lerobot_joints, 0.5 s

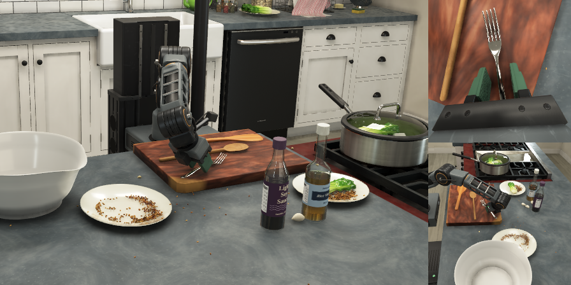R joints 27 52 58 -155 -102 -141, 545 -160 975, -25 59 -77, 92 39 -1, 36. Torso joints 470. Camera 2032 -1020 1638, -81 49 -33, 50 86 5
{"j1.pos": 26.9, "j2.pos": 51.9, "j3.pos": 57.9, "j4.pos": -155.3, "j5.pos": -101.6, "j6.pos": -141.2, "grip.pos": 39, "t1.pos": 469.9}

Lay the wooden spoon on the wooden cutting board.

{"j1.pos": 26.9, "j2.pos": 52.0, "j3.pos": 58.2, "j4.pos": -155.4, "j5.pos": -101.2, "j6.pos": -141.4, "grip.pos": 39, "t1.pos": 469.7}
